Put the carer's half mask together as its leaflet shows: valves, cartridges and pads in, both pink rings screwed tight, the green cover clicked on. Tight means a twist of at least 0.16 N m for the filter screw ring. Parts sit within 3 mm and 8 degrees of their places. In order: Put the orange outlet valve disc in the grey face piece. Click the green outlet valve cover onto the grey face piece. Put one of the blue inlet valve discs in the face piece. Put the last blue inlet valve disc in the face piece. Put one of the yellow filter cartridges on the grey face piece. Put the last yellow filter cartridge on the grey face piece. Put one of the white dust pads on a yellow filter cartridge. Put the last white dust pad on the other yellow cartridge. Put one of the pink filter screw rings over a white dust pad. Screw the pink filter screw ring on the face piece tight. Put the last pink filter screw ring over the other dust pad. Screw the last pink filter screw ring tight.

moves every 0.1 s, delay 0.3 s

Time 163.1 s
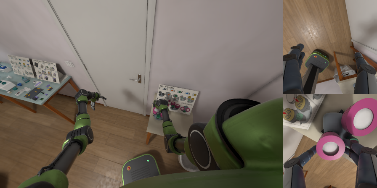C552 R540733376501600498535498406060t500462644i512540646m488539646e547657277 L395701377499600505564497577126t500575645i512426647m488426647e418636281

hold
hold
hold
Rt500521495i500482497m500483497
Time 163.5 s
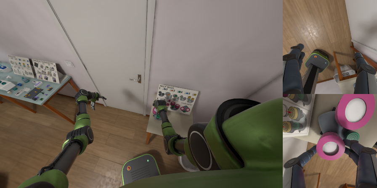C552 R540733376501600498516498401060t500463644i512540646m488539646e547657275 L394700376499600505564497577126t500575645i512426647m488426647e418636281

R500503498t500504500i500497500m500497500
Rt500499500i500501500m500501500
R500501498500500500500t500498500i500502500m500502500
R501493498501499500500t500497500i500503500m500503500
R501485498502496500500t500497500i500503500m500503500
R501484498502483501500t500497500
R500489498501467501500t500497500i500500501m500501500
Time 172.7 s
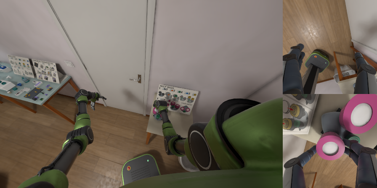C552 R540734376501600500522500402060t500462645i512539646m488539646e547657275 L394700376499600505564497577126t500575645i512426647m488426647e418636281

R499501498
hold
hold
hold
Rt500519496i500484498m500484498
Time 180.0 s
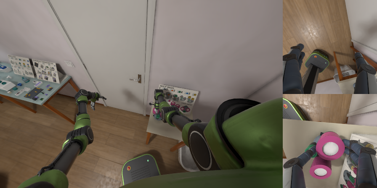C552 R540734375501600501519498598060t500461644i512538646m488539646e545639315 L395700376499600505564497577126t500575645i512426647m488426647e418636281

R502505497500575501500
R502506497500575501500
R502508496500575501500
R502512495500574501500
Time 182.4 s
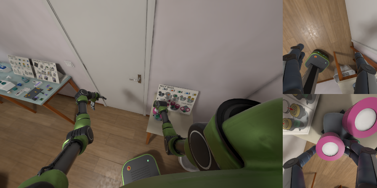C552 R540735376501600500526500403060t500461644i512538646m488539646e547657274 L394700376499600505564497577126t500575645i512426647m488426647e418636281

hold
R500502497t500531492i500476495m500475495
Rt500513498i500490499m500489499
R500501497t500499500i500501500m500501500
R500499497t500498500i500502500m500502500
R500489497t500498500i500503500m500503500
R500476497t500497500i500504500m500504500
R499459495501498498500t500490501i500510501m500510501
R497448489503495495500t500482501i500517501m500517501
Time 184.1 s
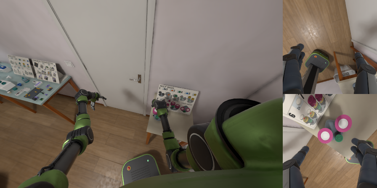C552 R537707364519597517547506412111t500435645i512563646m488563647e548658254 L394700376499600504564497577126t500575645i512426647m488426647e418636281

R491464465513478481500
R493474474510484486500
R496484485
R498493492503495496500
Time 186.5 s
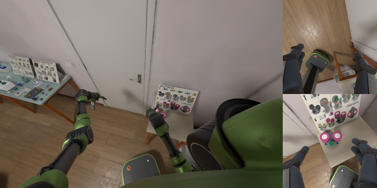C552 R531686345539576553581500441112t500435645i512564646m488564647e562653228 L394701376499600504564497577126t500575645i512426647m488426647e418636281

done
